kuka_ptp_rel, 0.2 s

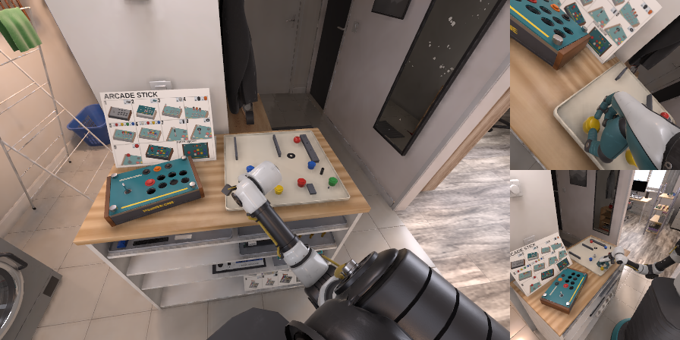R joints 7 19 115 7 -84 21, 459 -332 24, 0 0 -100, 97 -26 0, 9, tips 18 29 107, 18 63 108, 7 43 69, -9 40 60, -21 39 55. Torso joints 364. Base. Head -38 42. Camera 69 -55 611, 57 -45 -69, -61 -79 1

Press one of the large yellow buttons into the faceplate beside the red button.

PTP_REL {A1 0.69, A2 0.36, A3 1.00, A4 0.41, A5 -1.64, A6 0.17}
GRIP(0.0)
SET_middle({middle_x 0.0, middle_y 0.0, middle_z -1.1})
SET_ring({ring_x 0.0, ring_y 0.0, ring_z -1.1})
SET_little({little_x -0.2, little_y 0.0, little_z -1.0})
